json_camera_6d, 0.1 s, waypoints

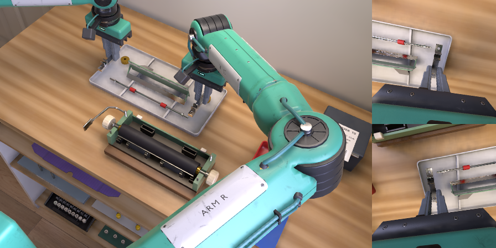R 41 -69 968, -6 59 81, -86 -43 26, 12. L -203 -193 1046, -5 59 81, -87 -43 26, 12. Base. Camera 812, 5 -58 -81
{"right": {"position": [0.041, -0.069, 0.968], "rotation": [-0.500, 0.682, -0.533, -0.864, -0.433, 0.257], "gripper": 0.012}, "left": {"position": [-0.203, -0.193, 1.046], "rotation": [-0.498, 0.688, -0.528, -0.866, -0.428, 0.259], "gripper": 0.012}, "base": [0.000, 0.000, 0.000]}

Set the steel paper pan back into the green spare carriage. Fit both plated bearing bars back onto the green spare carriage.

{"right": {"position": [0.044, -0.075, 0.922], "rotation": [-0.508, 0.680, -0.529, -0.859, -0.441, 0.259], "gripper": 0.000}, "left": {"position": [-0.196, -0.203, 1.001], "rotation": [-0.498, 0.688, -0.528, -0.866, -0.428, 0.259], "gripper": 0.000}, "base": [-0.001, 0.000, 0.000]}
